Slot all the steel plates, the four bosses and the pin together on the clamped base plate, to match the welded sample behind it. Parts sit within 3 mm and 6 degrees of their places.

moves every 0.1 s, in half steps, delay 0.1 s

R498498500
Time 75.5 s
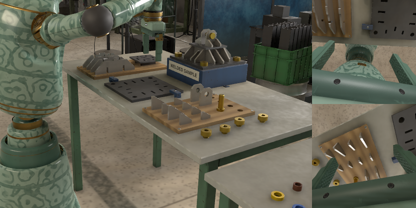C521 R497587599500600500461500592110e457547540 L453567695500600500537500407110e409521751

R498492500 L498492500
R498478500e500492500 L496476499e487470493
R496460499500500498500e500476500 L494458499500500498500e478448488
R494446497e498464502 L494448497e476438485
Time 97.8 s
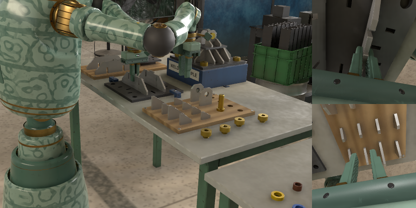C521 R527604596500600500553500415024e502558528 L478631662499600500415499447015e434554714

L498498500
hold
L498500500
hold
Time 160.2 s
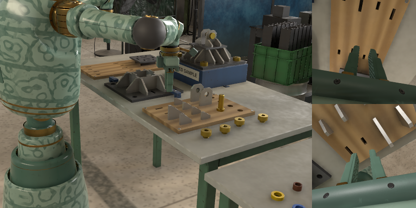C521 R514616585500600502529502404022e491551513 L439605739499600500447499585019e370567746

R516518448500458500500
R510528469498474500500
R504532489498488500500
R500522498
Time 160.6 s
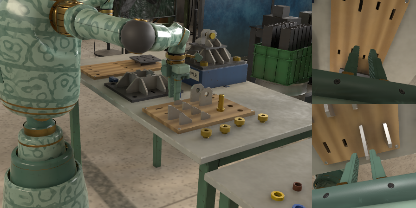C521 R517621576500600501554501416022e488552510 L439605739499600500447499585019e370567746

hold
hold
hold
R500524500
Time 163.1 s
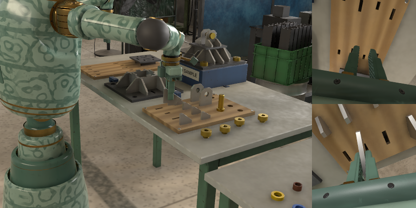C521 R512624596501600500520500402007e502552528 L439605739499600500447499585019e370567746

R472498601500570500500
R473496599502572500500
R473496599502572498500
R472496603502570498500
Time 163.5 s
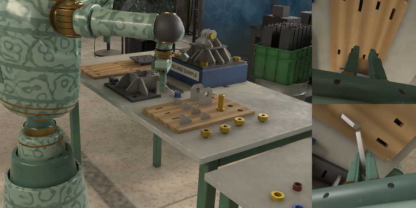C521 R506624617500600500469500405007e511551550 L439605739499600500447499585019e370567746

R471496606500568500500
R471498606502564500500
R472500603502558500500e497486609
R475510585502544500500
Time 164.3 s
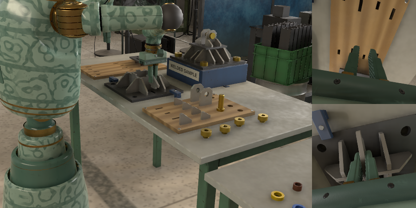C521 R497629651499600500416499445007e511551583 L439605739499600500447499585019e370567746

hold
hold
hold
R497498504502502500500
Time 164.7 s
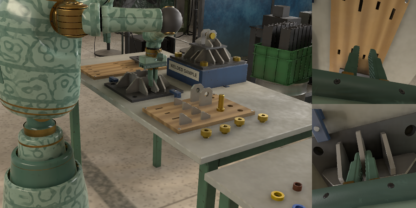C521 R497631651499600500416499445007e511552584 L439605739499600500447499585019e370567746

R496500509
R497504507502500498500
R497506504
R498504498
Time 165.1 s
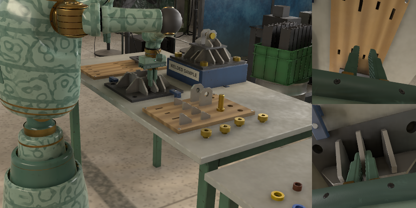C521 R496632653500600501416500446007e511553584 L439605739499600500447499585019e370567746

R498500498
R498500498
R500500500
R500502500
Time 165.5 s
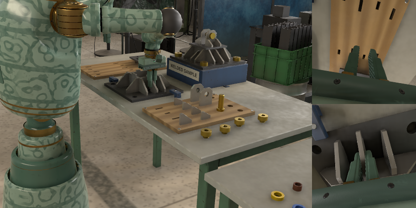C521 R496633652500600502416501446007e511553584 L439605739499600500447499585019e370567746

R500502500
R498506500
R498510500
hold
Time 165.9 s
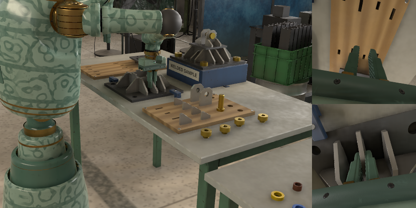C521 R496635652500600502416501446007e510554585 L439605739499600500447499585019e370567746

R500502498
hold
hold
R500500500500500500512
hold
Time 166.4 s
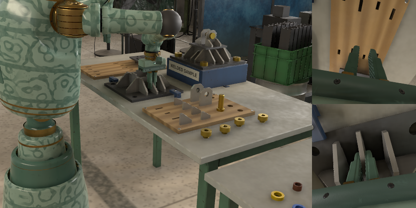C521 R496635652500600501416500446007e510555585 L439605739499600500447499585019e370567746

hold
hold
hold
hold
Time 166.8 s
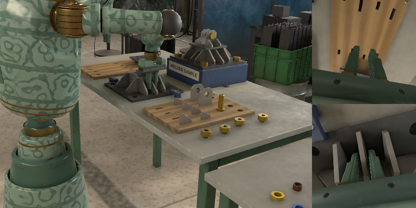C521 R496635653500600502416501446019e510555585 L439605739499600500447499585019e370567746

R498474500
R498448498
R500436498
R502442492500498502500
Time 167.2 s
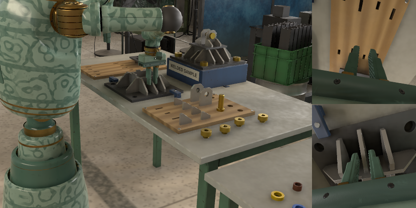C521 R496627652500600502416501446019e511549583 L439605739499600500447499585019e370567746

R507458473500490502500
R517476446500480500500
R527490416500466500500
R535496393498454500503
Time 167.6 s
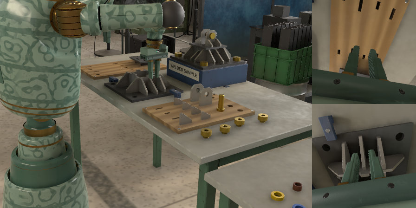C521 R500621642500600502425501434019e512547571 L439605739499600500447499585019e370567746

R537500381498442500500
R538498377498434500500
R538498377498430500500
R538500379498428500500
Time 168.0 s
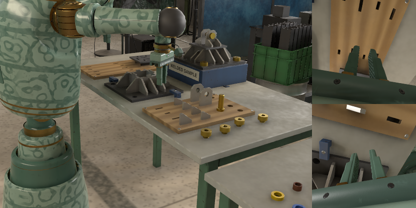C521 R508620617500600502461502408022e509550545 L439605739499600500447499585019e370567746

R538500379498426500500e455504387
R535500381498428500500e447504396
R537498381500430500500
R538500379500432500500
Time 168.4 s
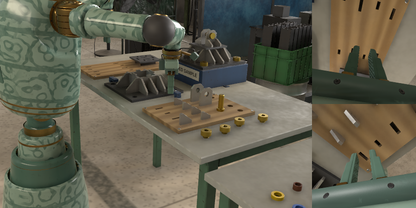C521 R517620592500600502513502401022e498551522 L439605739499600500447499585019e370567746

R537500381498438500500
R536500389498448500500
R528504410500462500500
R521510435500474500500
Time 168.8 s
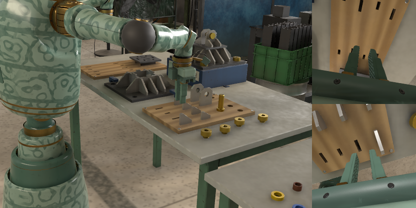C521 R524621569500600502548502412022e485552508 L439605739499600500447499585019e370567746

R511522463500486500500
R505530487
R500522498498498500500
hold
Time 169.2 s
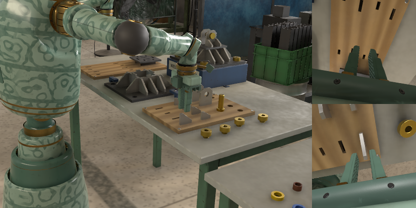C521 R526626564500600502554501416022e484552506 L439605739499600500447499585019e370567746

hold
hold
hold
R500520500
R500540500
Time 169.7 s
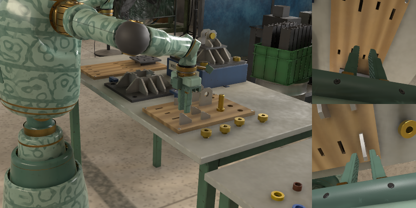C521 R526626564500600502554501416022e484553507 L439605739499600500447499585019e370567746

R500548498
R500542498
R500524500500502498500
hold
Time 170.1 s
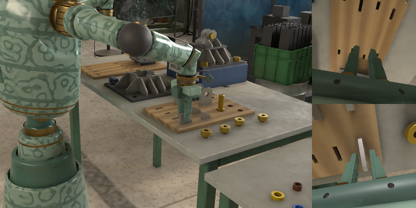C521 R526635564500600502554501416022e486554508 L439605739499600500447499585019e370567746

hold
R498498500500500500477
hold
hold
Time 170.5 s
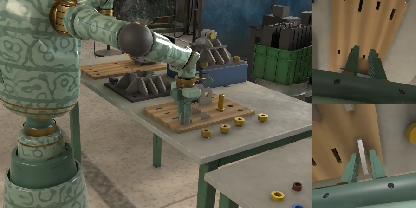C521 R526635564501600502553501415007e486554508 L439605739499600500447499585019e370567746

hold
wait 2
R500482500
R497464504502502500500
R488456518502512500500
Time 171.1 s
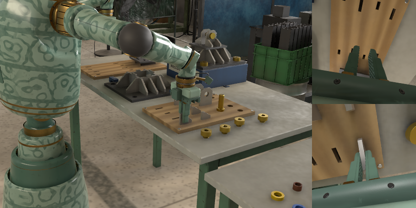C521 R526633564501600502553501415007e485554507 L439605739499600500447499585019e370567746

R479458537500524500500
R466464561498542500500
R456468581498556500500
R453470587500566500500e544492545
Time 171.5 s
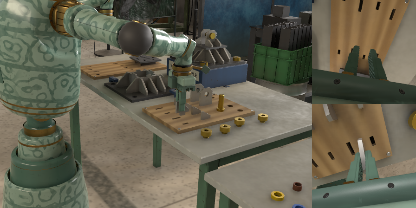C521 R520625574501600501533501406007e489553511 L439605739499600500447499585019e370567746

R454472581500570500500
R457472575500572500500
R458476571500572500500
R462476568500572498500
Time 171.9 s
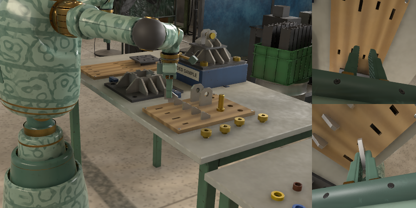C521 R511620591501600500483501401007e498551522 L439605739499600500447499585019e370567746

R463476566500572500500
R463476564500572500500
R463478562500572500500e532472565
R464478560502572500500e526468564
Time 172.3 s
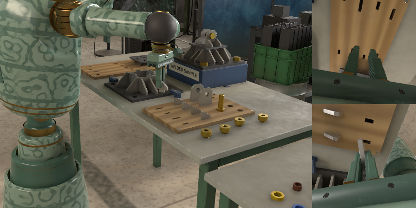C521 R503615604501600499436500423007e506547535 L439605739499600500447499585019e370567746

R464478560502570500500
R463478562502570500500
R463478562500572500500
R463476562500572500500
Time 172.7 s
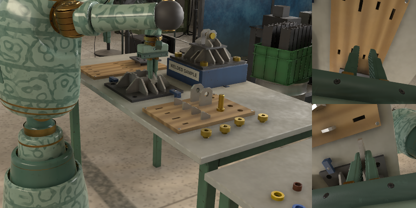C521 R495611617500600499407500464007e510540550 L439605739499600500447499585019e370567746

R463476564502572500500
R463476566502570500500
R460478568502572500500
R460480570502572498500
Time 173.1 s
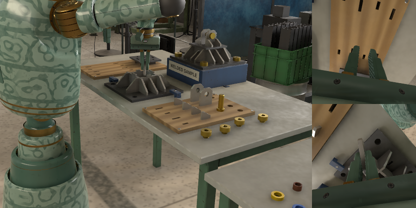C521 R487606631499600499401499515007e510531567 L439605739499600500447499585019e370567746

R457484573502570498500
R456492577502568500500
R454504577504564501500
R460520570504554499500
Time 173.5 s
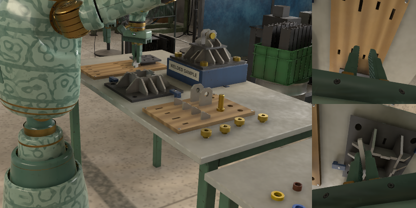C521 R478604647499600500421499561007e505524586 L439605739499600500447499585019e370567746

R467536557502544498500
R478554539502534500500
R487568526502524500500
R493584513502514500500
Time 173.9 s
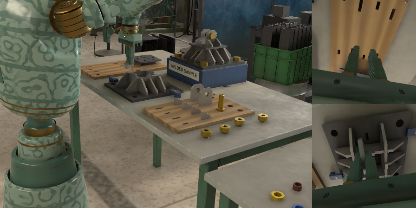C521 R472613657499600501443499582007e502528599 L439605739499600500447499585019e370567746

R497590504
R500576498
R501554496
R501528496
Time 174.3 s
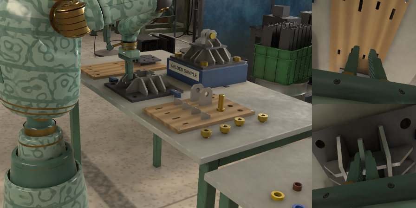C521 R471630659499600501446498584007e503539603 L439605739499600500447499585019e370567746

R500510498
hold
hold
R502500498
R504504499500500498500
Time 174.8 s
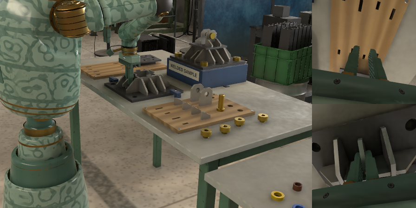C521 R471632659499600501446498584007e503540603 L439605739499600500447499585019e370567746

R504506499
R500506500
R498504502
R498502502
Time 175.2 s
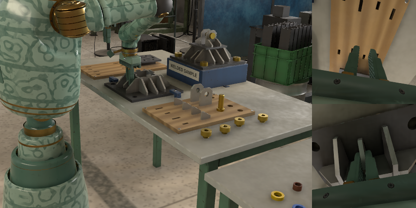C521 R472634659500600502446498584007e503541604 L439605739499600500447499585019e370567746

hold
R500500498
R500502498
R500504500
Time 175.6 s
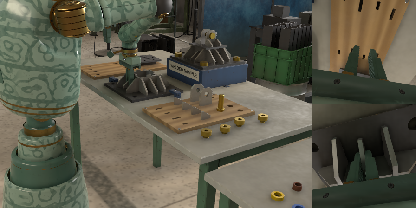C521 R472634659500600502446498584007e503541604 L439605739499600500447499585019e370567746

R500508500
R500510500
R500508500
hold
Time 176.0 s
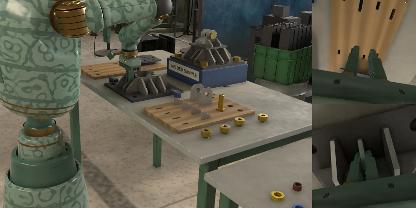C521 R472636659499600501446498584007e503543604 L439605739499600500447499585019e370567746

hold
R500500500500500500512
hold
hold
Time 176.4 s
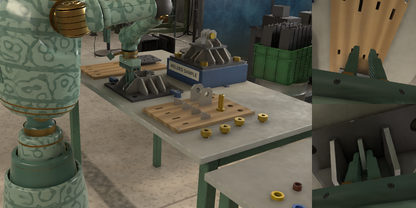C521 R472636659499600501446499584019e503543604 L439605739499600500447499585019e370567746

hold
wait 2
R498476498
R500452498
R503430496500498500500
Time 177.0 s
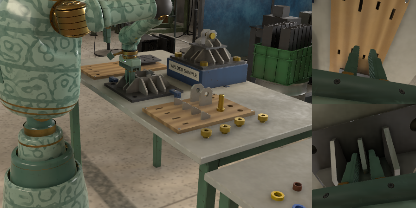C521 R472633659499600501446499584019e503539603 L439605739499600500447499585019e370567746

R506422491500496500500
R517424477500490500500
R532434461498482500500
R548450444498474500500
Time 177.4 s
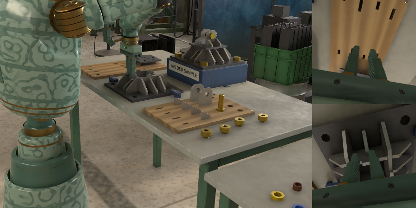C521 R475618656500600502442498581019e504529594 L439605739499600500447499585019e370567746

R560462430498466500500
R571474418498460502500
R576482411498456502500
R579488409498452500500
